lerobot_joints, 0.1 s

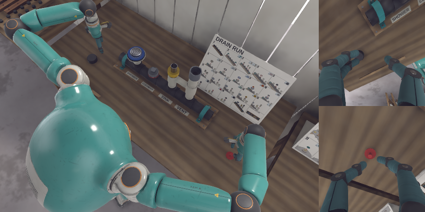R joints 122 81 -105 96 103 -69 -11, 545 -328 78, 1 1 -100, 68 74 1, 37, tips 0 -21 145, 12 19 146, -12 47 147. L joints 125 136 -93 126 -76 90 -93, 303 482 179, 0 -1 -100, -32 -95 1, 58, tips 0 38 145, 12 -37 146, -12 -37 147. Torso joints 355. Base. Camera 89 -367 1101, 26 37 -89, 83 -56 1
{"right_j1.pos": 122.5, "right_j2.pos": 81.1, "right_j3.pos": -104.6, "right_j4.pos": 95.8, "right_j5.pos": 103.2, "right_j6.pos": -69.3, "right_j7.pos": -10.8, "right_grip.pos": 29, "right_thumb_x.pos": 0.0, "right_thumb_y.pos": -20.7, "right_thumb_z.pos": 145.2, "right_index_x.pos": 11.5, "right_index_y.pos": 19.5, "right_index_z.pos": 146.4, "right_middle_x.pos": -11.5, "right_middle_y.pos": 47.3, "right_middle_z.pos": 146.7, "left_j1.pos": 125.1, "left_j2.pos": 136.1, "left_j3.pos": -92.8, "left_j4.pos": 126.0, "left_j5.pos": -75.8, "left_j6.pos": 90.4, "left_j7.pos": -92.6, "left_grip.pos": 46, "left_thumb_x.pos": 0.0, "left_thumb_y.pos": 38.2, "left_thumb_z.pos": 145.2, "left_index_x.pos": 11.5, "left_index_y.pos": -37.0, "left_index_z.pos": 146.0, "left_middle_x.pos": -11.5, "left_middle_y.pos": -37.4, "left_middle_z.pos": 146.8, "t1.pos": 354.8, "forward.pos": 0.0, "left.pos": 0.0, "turn_left.pos": 0.0}

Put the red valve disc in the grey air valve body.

{"right_j1.pos": 122.5, "right_j2.pos": 81.0, "right_j3.pos": -104.6, "right_j4.pos": 95.7, "right_j5.pos": 103.2, "right_j6.pos": -69.3, "right_j7.pos": -10.9, "right_grip.pos": 30, "right_thumb_x.pos": 0.0, "right_thumb_y.pos": -20.6, "right_thumb_z.pos": 145.2, "right_index_x.pos": 11.5, "right_index_y.pos": 19.3, "right_index_z.pos": 146.4, "right_middle_x.pos": -11.5, "right_middle_y.pos": 47.7, "right_middle_z.pos": 146.7, "left_j1.pos": 123.1, "left_j2.pos": 140.0, "left_j3.pos": -95.0, "left_j4.pos": 123.6, "left_j5.pos": -77.7, "left_j6.pos": 88.4, "left_j7.pos": -99.7, "left_grip.pos": 46, "left_thumb_x.pos": 0.0, "left_thumb_y.pos": 38.5, "left_thumb_z.pos": 145.3, "left_index_x.pos": 11.5, "left_index_y.pos": -37.3, "left_index_z.pos": 146.1, "left_middle_x.pos": -11.5, "left_middle_y.pos": -37.3, "left_middle_z.pos": 146.9, "t1.pos": 354.8, "forward.pos": 0.0, "left.pos": 0.1, "turn_left.pos": 0.0}
